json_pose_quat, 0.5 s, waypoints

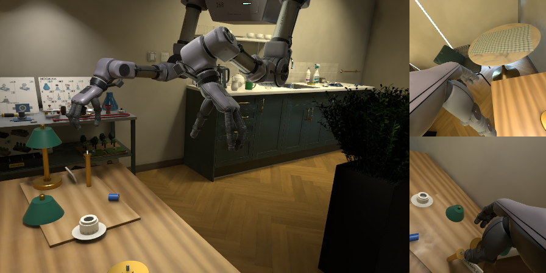R 538 -280 1020, 3 2 -100, 100 -1 2, 57, tips 15 10 125, 24 82 126, 5 83 125, -11 40 66, -27 38 59. L 535 282 1091, 19 -4 -98, 8 -100 5, 96, tips 15 12 123, 26 -105 124, 5 -106 125, -16 -106 122, -40 -102 103. Base. Camera 1124 721 1303, -75 -60 -27, -63 77 5
{"right": {"position": [0.538, -0.280, 1.020], "rotation": [0.000, 0.709, 0.705, 0.017], "gripper": 0.057, "thumb": [0.015, 0.010, 0.125], "index": [0.024, 0.082, 0.126], "middle": [0.005, 0.083, 0.125], "ring": [-0.011, 0.040, 0.066], "little": [-0.027, 0.038, 0.059]}, "left": {"position": [0.535, 0.282, 1.091], "rotation": [0.023, 0.994, 0.044, 0.093], "gripper": 0.096, "thumb": [0.015, 0.012, 0.123], "index": [0.026, -0.105, 0.124], "middle": [0.005, -0.106, 0.125], "ring": [-0.016, -0.106, 0.122], "little": [-0.040, -0.102, 0.103]}, "base": [0.000, 0.000, 0.000]}

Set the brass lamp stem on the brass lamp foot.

{"right": {"position": [0.531, -0.296, 1.012], "rotation": [-0.001, 0.706, 0.708, -0.001], "gripper": 0.042, "thumb": [0.015, 0.023, 0.123], "index": [0.023, 0.076, 0.125], "middle": [0.005, 0.077, 0.125], "ring": [-0.011, 0.041, 0.066], "little": [-0.027, 0.037, 0.059]}}
